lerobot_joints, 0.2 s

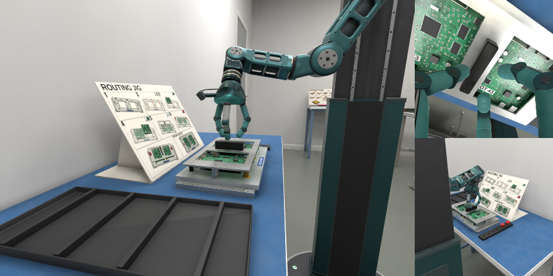R joints 76 25 76 39 -92 104, 256 -420 105, 0 0 -100, -100 -8 0, 42, tips 0 -29 152, 25 15 153, -25 14 152. Torso joints 833. Base. Camera 897 -226 232, -90 -38 -21, -39 92 -2
{"j1.pos": 76.1, "j2.pos": 24.5, "j3.pos": 76.3, "j4.pos": 39.4, "j5.pos": -92.1, "j6.pos": 104.0, "grip.pos": 28, "thumb_x.pos": 0.0, "thumb_y.pos": -29.5, "thumb_z.pos": 152.3, "index_x.pos": 25.3, "index_y.pos": 14.6, "index_z.pos": 152.7, "middle_x.pos": -24.9, "middle_y.pos": 14.4, "middle_z.pos": 152.3, "t1.pos": 833.0, "forward.pos": 0.0, "left.pos": 0.0, "turn_left.pos": 0.0}

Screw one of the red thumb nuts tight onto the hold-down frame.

{"j1.pos": 76.1, "j2.pos": 24.6, "j3.pos": 76.2, "j4.pos": 39.4, "j5.pos": -92.1, "j6.pos": 104.0, "grip.pos": 28, "thumb_x.pos": 0.0, "thumb_y.pos": -29.6, "thumb_z.pos": 152.3, "index_x.pos": 25.7, "index_y.pos": 14.7, "index_z.pos": 152.8, "middle_x.pos": -24.9, "middle_y.pos": 13.7, "middle_z.pos": 151.5, "t1.pos": 833.0, "forward.pos": 0.1, "left.pos": 0.0, "turn_left.pos": -0.2}
